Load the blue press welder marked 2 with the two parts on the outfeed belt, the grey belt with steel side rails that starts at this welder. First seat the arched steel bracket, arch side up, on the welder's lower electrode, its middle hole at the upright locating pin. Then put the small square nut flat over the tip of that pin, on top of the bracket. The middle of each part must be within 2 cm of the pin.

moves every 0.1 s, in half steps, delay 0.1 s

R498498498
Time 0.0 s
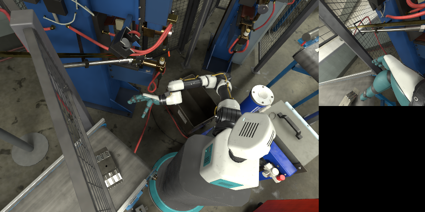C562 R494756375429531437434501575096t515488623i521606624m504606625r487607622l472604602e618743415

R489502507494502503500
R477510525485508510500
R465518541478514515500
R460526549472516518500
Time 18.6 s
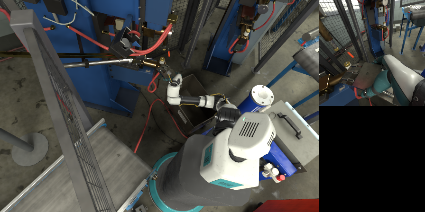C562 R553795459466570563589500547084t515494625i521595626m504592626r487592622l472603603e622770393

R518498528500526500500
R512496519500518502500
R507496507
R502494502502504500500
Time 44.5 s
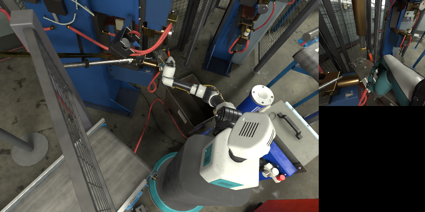C562 R542800493464581547572492569003t519533606i518558609m506544567r490542560l479541554e603765402

R516506534502524500500
R513502523500518500500i501495497r500500499
R507498511
Rt500503499i501496498m500500501r500500501l500499501
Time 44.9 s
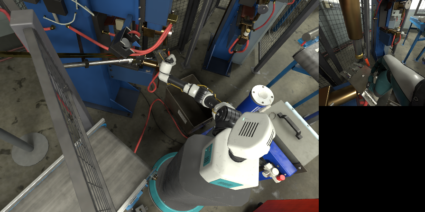C562 R545801500471580552581492558003t519533607i518558609m506544565r490542558l478541552e595765402

Rm500500502r500499502l500499502
R499496496502500500500
hold
hold
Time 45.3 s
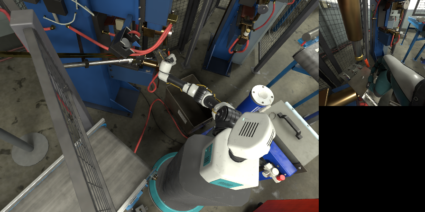C562 R546802500472580553582491557003t519533607i519557609m506544567r490541560l478540554e594765402

R495500507
R490506515
R484510520
R484508520
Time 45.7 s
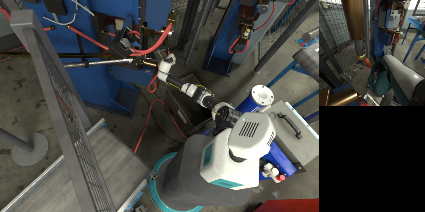C562 R544803503472580553582491557003t519533607i519557609m506544567r490541560l478540554e588764401

R486508518
R490506513500500498500
R491506509
R495504505500500500500
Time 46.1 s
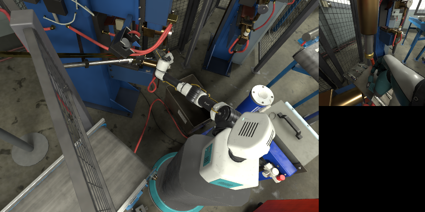C562 R541805507473581552582491557003t519533607i519557609m506544567r490541560l478540554e580761401

hold
R502496498
hold
hold
hold
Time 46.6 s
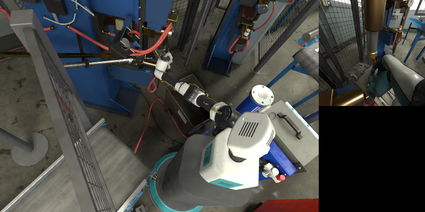C562 R540806507473581552582491557003t519533607i519557609m506544567r490541560l478540554e578761401

hold
R504492498
hold
hold
R501496496
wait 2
R501496496
R501498496
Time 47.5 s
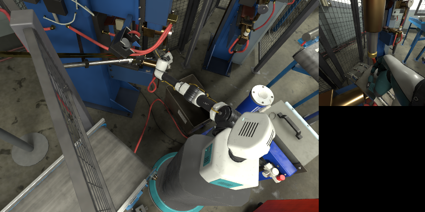C562 R541806507473581552582491557003t519533607i519557609m506544567r490541560l478540554e579761401

R501502496500500502500
R501502496
R503502496
R501500496
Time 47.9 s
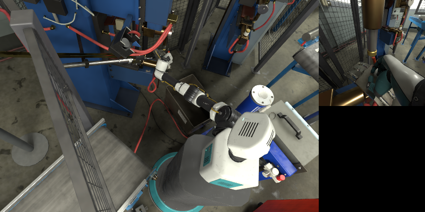C562 R541807507472580552582492557003t519533607i519557609m506544567r490541560l478540554e579761401

R501500496
R502500498
hold
hold
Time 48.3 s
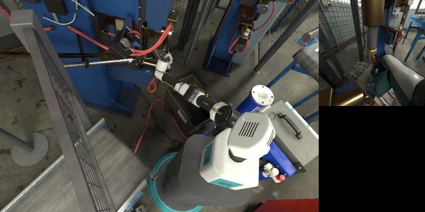C562 R541809507472580552582492557003t519533607i519557609m506544567r490541560l478540554e578761401

hold
Rt500502499i500497499m500500501
Rt500501500i500499500m500500501
Rt500499500i500501500m500500499
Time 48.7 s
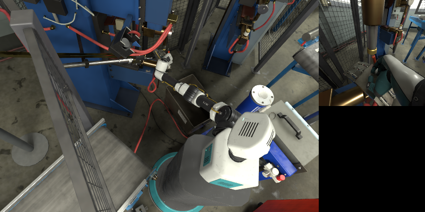C562 R541808507472580552582492557003t519533607i519557609m506544568r490541560l478540554e578761401

Rt500496501i500503499m500500499
R501496496t500494501i500506499
Ri499509499m500500503r500500502l500500502
Rt499498499i499506500m500499505r500500503l501499504
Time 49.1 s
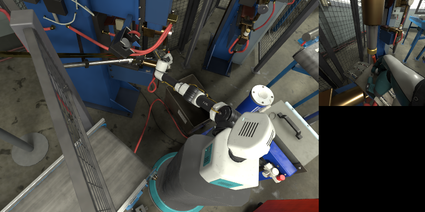C562 R541809507472580552582492557011t519528608i518563608m506544567r490541560l478540554e578761401

Ri499503500m500500506r500500503
Rm500500504
Rm500500503r500500502l500500502
Rr500500502
hold
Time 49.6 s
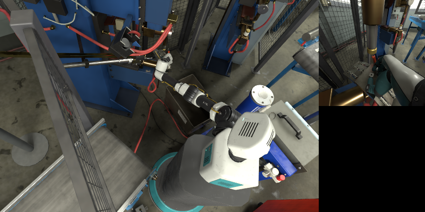C562 R541809507472580552582492557012t518528607i517566608m506543574r490541565l478539559e578761401

Rr500499501
Rr500499501
R505482493t499490500i499511499
R508462487t498486503i498514502
R519450475
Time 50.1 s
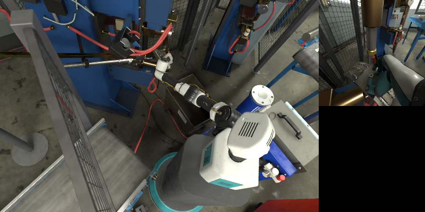C562 R541806506472580553582491556024t517520607i516574608m506543574r490540566l478539559e581762401

R529452458
R539458445
R546464434
R551468427
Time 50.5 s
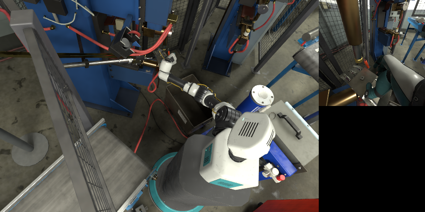C562 R547798498472580553582491556033t516514610i515580610m506543574r490540566l478539559e596764403

R549476429
R542480436t500499500
R532484450
R522488465
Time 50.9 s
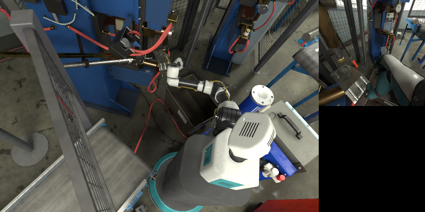C562 R557793484472580553582491557033t516513610i515580610m506543574r490540566l478539559e622753408

R512492480
hold
hold
hold
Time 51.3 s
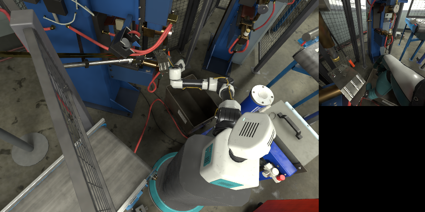C562 R558793481472580553582492557034t516513610i515580610m506543574r490540566l478539559e624748410

hold
hold
R498498498
hold
hold
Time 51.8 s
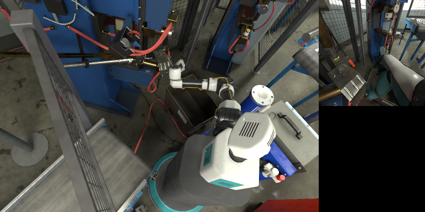C562 R558793481472580552582492556034t516513610i515580610m506543574r490540566l478539559e624749410

hold
hold
hold
R500498498
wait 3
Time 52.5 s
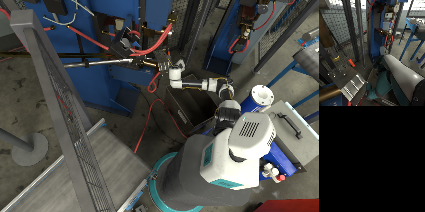C562 R558793481472580553582492556034t516513610i515580610m506543574r490540566l478539559e624749410

hold
hold
hold
hold
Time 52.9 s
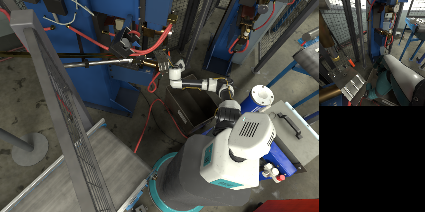C562 R558793481472580553582492556034t516513610i515580610m506543574r490540566l478539559e624749410

hold
hold
hold
hold
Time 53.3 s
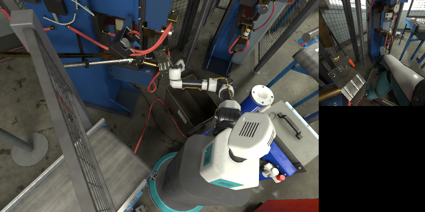C562 R558793481472580553582492556034t516513610i515580610m506543574r490540566l478539559e624749410

done
